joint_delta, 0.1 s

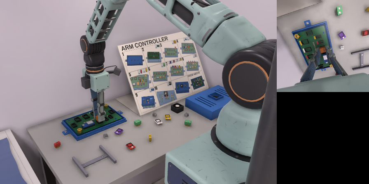R joints -7 58 -5 80 6 42 90, 609 42 50, 0 0 -100, -100 0 0, 21. Torso joints 408. Base. Camera -210 449 598, 72 -52 -45, -59 -81 -1

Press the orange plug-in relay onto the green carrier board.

R501520501489501493499479 B500500500
